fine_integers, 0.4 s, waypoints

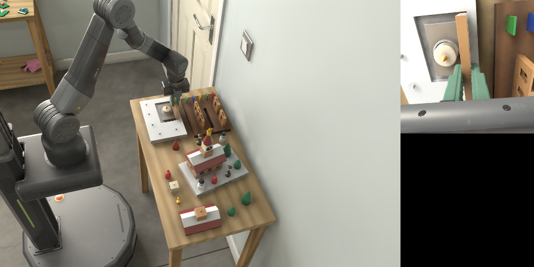R 530 169 82, 0 -1 -100, 100 0 0, 10. Base. Camera 210 -938 1273, 24 59 -77, 95 -30 7
53043,16868,8223,22245,22155,-136,1039,0,0,0

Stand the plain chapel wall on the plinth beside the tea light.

53032,16831,7597,22329,22161,-14,683,14,2,2
